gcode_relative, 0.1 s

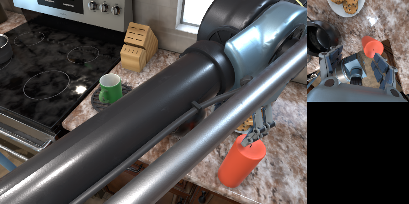R 518 479 227, 0 1 -100, 77 -64 -1, 96. Camera 449 134 603, -26 63 -73, 92 40 1

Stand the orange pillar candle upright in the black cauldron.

G91 G1 X0.5 Y-0.1 Z-0.5
